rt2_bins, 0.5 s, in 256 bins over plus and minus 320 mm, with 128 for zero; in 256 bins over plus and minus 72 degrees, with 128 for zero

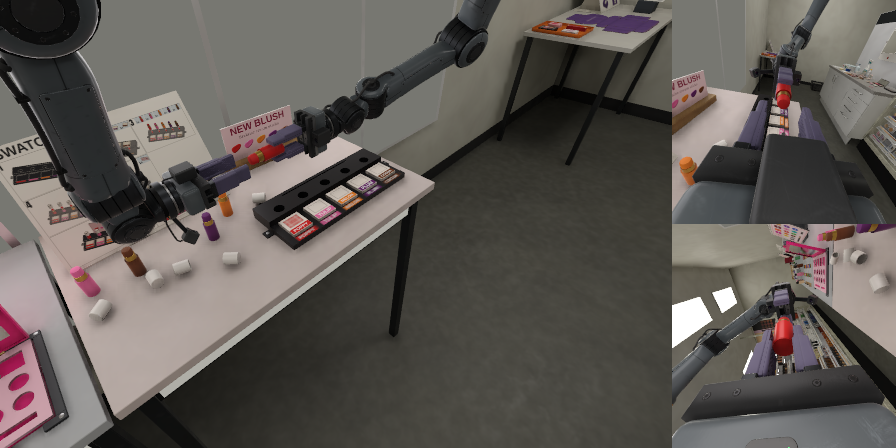R 219 277 235, -1 100 0, 0 0 -100, 26. L 218 375 234, 0 -100 0, -100 0 0, 46. Base. Camera -345 612 598, 56 -49 -67, -68 -73 -4

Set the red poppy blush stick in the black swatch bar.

0 128 128 128 128 128 128 255 129 108 128 127 128 127 130 128 128 128
